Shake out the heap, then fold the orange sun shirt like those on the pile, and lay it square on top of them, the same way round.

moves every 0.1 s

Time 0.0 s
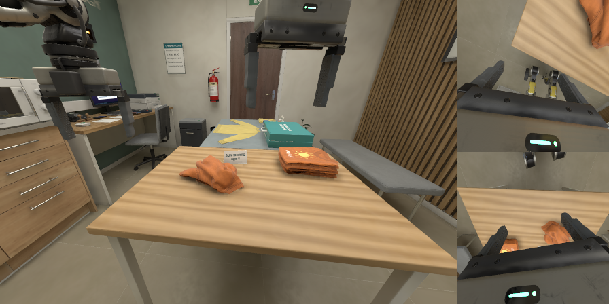C523 R525507315500600500401500486110e576474269 L433525329500600500599500514110e411488262 E492523

hold
B505500494
B517500480
B532499463
L501502503 B545498448
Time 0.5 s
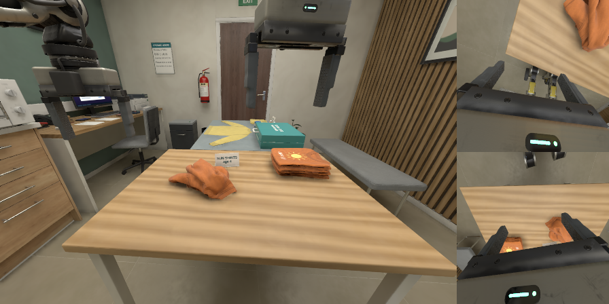C523 R525507315500600500401500486110e576474268 L433525329500600500599500514110e410488258 E492523

R502501502 B552497440
L501500501 B552497439
B546498446
B534499460
R499499498 B518499479
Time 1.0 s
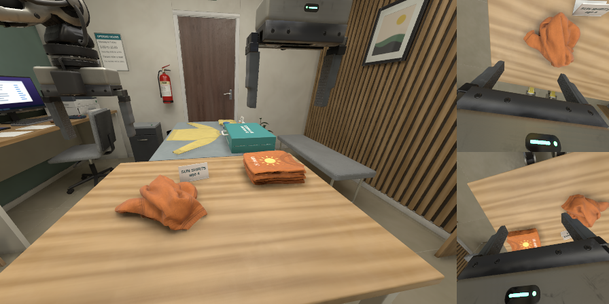C524 R526507315500600500401500486110e576474268 L433525329500600500599500514110e411488260 E492523

hold
R499499498 L499499497
hold
hold
hold
hold
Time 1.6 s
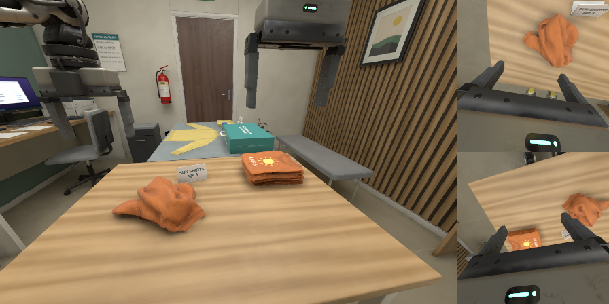C523 R525507315500600500401500486110e576474269 L433525329500600500599500514110e410488262 E492523

hold
R500498500 L500498500
R500493500e500493500 L500493500e500493500
R500487500e500486500 L500487500e500486500
R500481500e500481500 L500481500e500481500
R500476500e499479500 L500476500e501479501
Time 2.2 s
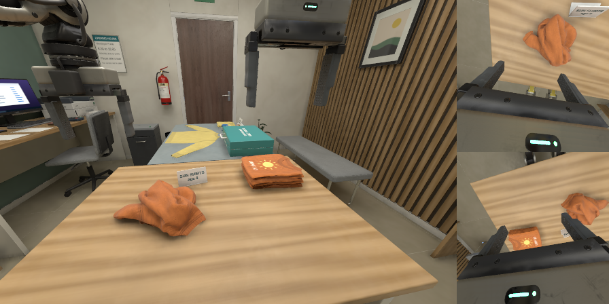C523 R525507315500600500401500486110e576474269 L432525329500600500599500514110e411488262 E492523

R500474500e498478500 L500474500e502478501
R500477500e499479500 L500477500e501479500
R500479500e500480500 L500479500e500479500
R500480500e500479500 L500480500e500479500
R500480500e500479500 L500480500e500479500
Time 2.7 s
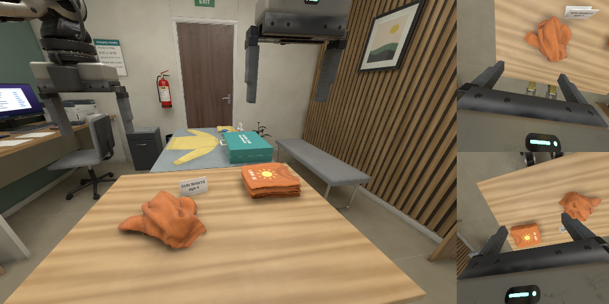C523 R525505315500600500401500486110e576474269 L432523329500600500599500514110e411487262 E492523

R500480500e500479500 L500480500e500479500
R500480500e500479500 L500479500e500479500
R500479500e500479500 L500479500e500479500
R500478500e500479500 L500479500e500479500
R500480500e501479500 L500480500e499479500
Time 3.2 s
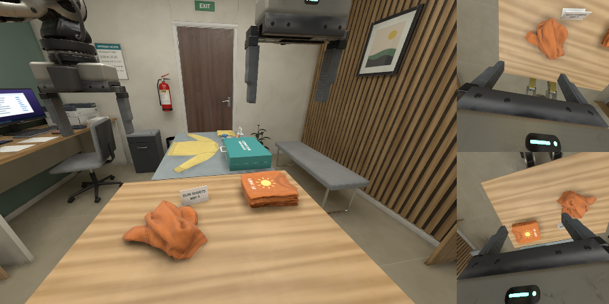C523 R525505315500600500401500486110e576474269 L432523329500600500599500514110e411487262 E492523

R500480500e501479500 L500480500e499479500
R500481500e501479500 L500481500e499479500
R500486500e502480500 L500486500e498481499
R500493500e502488500 L500493500e498489499
hold
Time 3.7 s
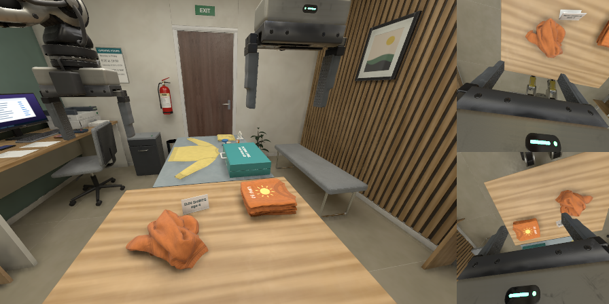C523 R525508315500600500401500486110e576474269 L433525329500600500599500514110e410488262 E492523

hold
hold
hold
E501503
E508521
E518549
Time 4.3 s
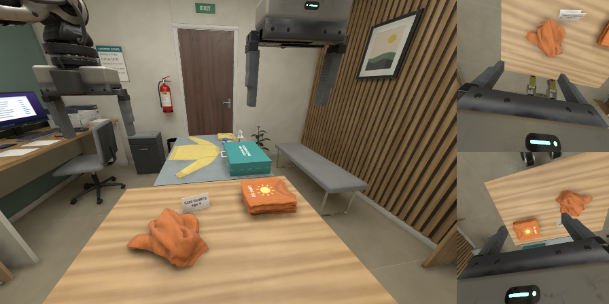C524 R526507315500600500401500487110e577474268 L433525329500600500599500514110e411487263 E492524

E528575
E530583
E525567
hold
hold
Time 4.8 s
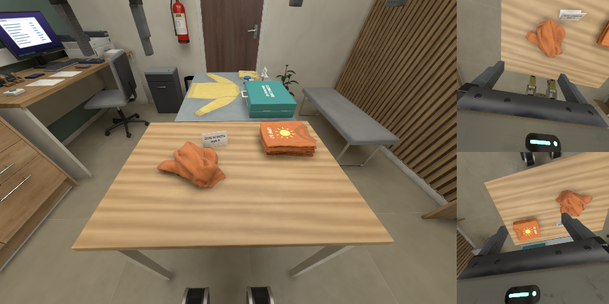C545 R538499314500600500400500500110e582466261 L448517341500600500600500500110e416479278 E500545

hold
hold
hold
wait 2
R499506501500502500500e504503504 L500504499500498500500
R497513502500504500500e508507509 L500510498500496500500
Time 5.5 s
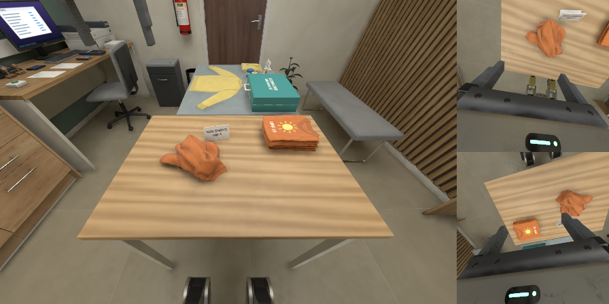C546 R538499314500600500400500502110e582466261 L449517341500600500600500500110e417479279 E500546

R495522503500506500500e511511513 L500517498500494500500
R494529503500507500500e510511511 L500522497500493500500
R493534503500508500500 L500526496500491500500e488508500
R492536503500509500500e506508510 L501528495500490500500e486512502
R491537504500510500500e507511514 L501529495500490500500
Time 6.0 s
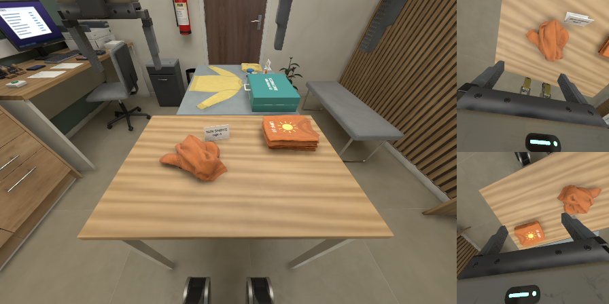C546 R535515315501600500401501516110e587471267 L449529339500600500599500515110e411482278 E500546

R491537505500510501500e504510512 L501529496500491500500
R492537504500510501500e500507509 L500528496500491500500e490511502
R492537503500510500500e497505509 L500528496500490500500e488515504
R492537504500509500500e496504510 L500528496500490499500
R492537504500509500500e494504510 L500528496500490499500e490513503
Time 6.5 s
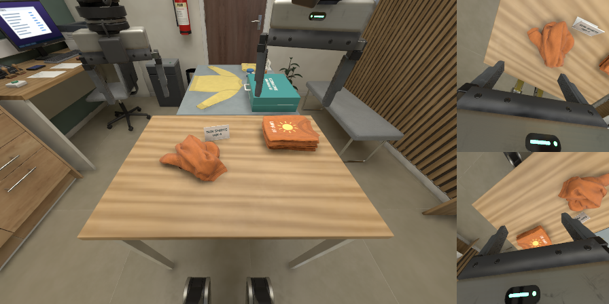C546 R530535318500600500406500534110e587475273 L449545337500600500595500532110e405488279 E500546

R492537504500510500500 L501528496500490500500e491515504
R492536504500510500500 L501529496500490500500
R492537504500510500500e496513517 L500529496500491500500
R492537504500510501500e497516519 L500528495500491500500
R492537504500509501500 L500528495500490500500e495512504
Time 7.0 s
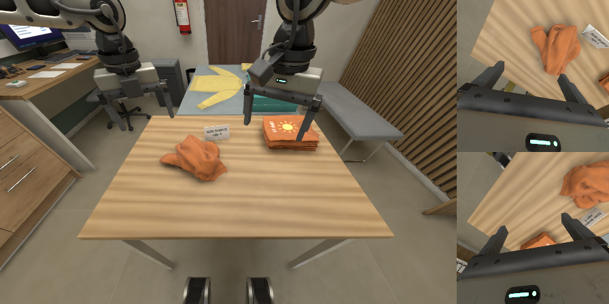C546 R526555320500600500414500550110e583480281 L449560335500600500587500549110e402494281 E500546

R492536504500509500500e493514517 L501528496500490500500e493517505
R492534504501509500500e495518518 L500527496500491500500
R493532504501508500500 L500524497500492500500
R495524502500506500500 L501519497500493500500
R496516502500505500500 L500513498500495500500
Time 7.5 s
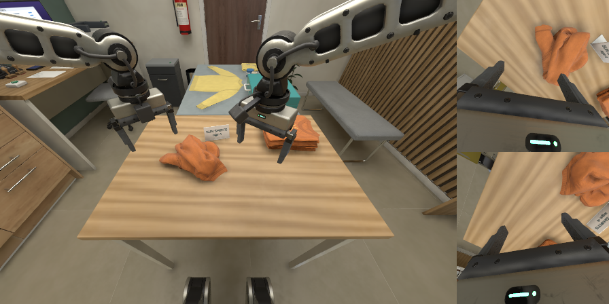C546 R522573322500600500422500563110e579487289 L449573333500600500578500562110e400500283 E500546

R498509501 L500507499
L500502499
R500500500
hold
R499500501500500500460 L500500501500500500460
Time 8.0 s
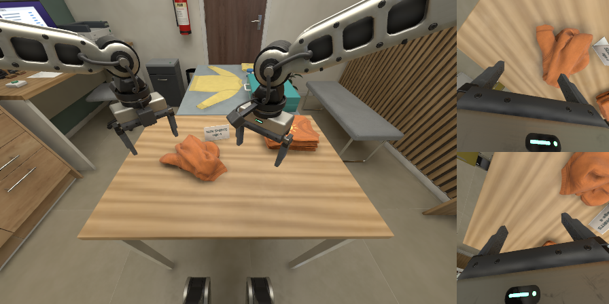C546 R522575322500600500424500565110e578488290 L449575332500600500577500564110e400501284 E500546

R494501503500499500460 L500503503500498500460
R488504507500497500460 L500506505500495500460e500507504
R481507511500494500480 L499510509500492500485e500513507
R475510514500492500500 L499514512500490500500
R472513516500491500500 L499518512500488500500
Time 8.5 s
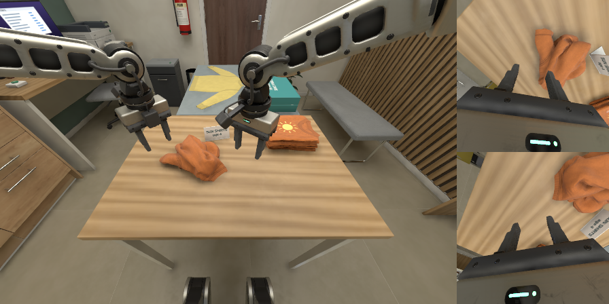C546 R514578326500600500419500558055e571492294 L449579336500600500570500572055e401505286 E500546

R472516516500491500500 L500519512500487500500
R475518514500491501500 L500520511500487500500
R477519513500491501500 L499521509500487500500
R481521511501490500500 L499522508501487500500
R485522508501490500500e482515506 L500522506501487500500
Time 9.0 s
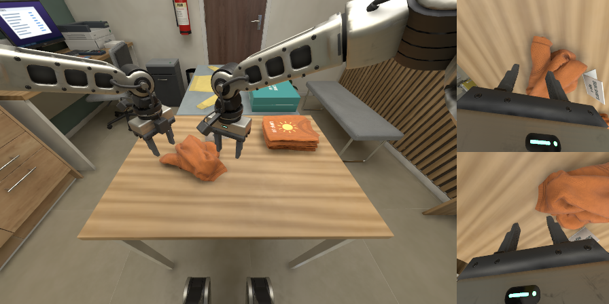C546 R501588334500600500410500543055e558503301 L449590341500600500550500586055e404510291 E500546

R490523505500492500500 L500523504500488500500e501518506
R493523502500494500500 L500523502500491500500
R495526501 L500525501500495500500
R497528500 L500525500
R498530500 L500525500
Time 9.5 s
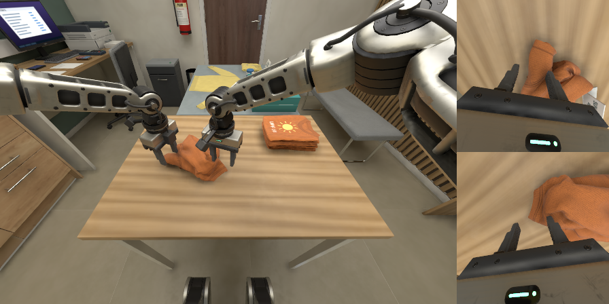C546 R497601335500600500406500535055e552511304 L449603342500600500538501593055e405518294 E500546

R498528500 L500523500
R499522500 L500519500
R500516500 L500513499
R500509500 L500506500
L500503500
